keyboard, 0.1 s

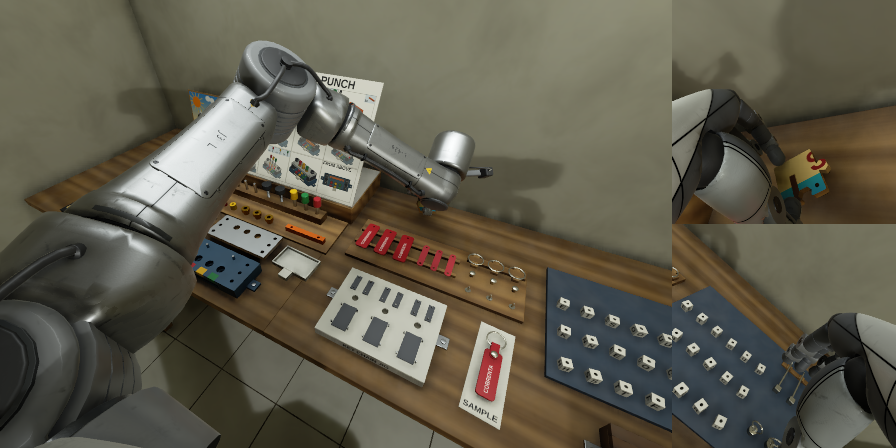R 574 334 92, 0 100 0, 34 0 94, 104, tips 9 -10 133, 25 112 135, 7 113 135, -11 113 131. L 223 488 615, 0 100 0, 6 0 -100, 21, tips 15 -25 123, 18 -74 124, 7 -49 68, -11 -47 60. Base. Head 28 42. Camera 1382, 0 67 74, 100 0 0

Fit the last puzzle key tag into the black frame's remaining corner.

L> a14 r1 s20 x15
